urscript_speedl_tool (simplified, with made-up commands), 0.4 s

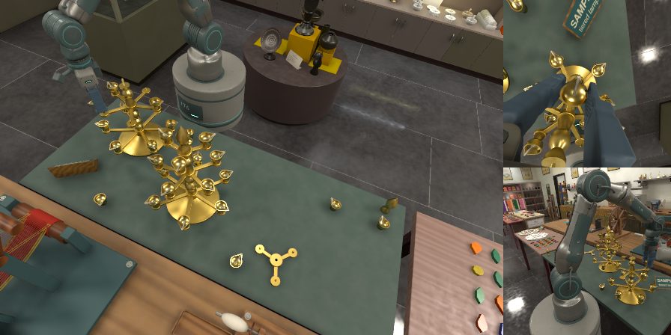R -464 658 722, -1 100 2, -53 -2 85, 36. Base. Camera 878, 7 81 59, 100 -9 0

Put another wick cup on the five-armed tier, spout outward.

speedl(in_tool([-0.003, -0.002, 0.000, 0.00, 0.00, 0.00]), a=5)
rq_move(162)
set_base([0.000, 0.000, 0.000])
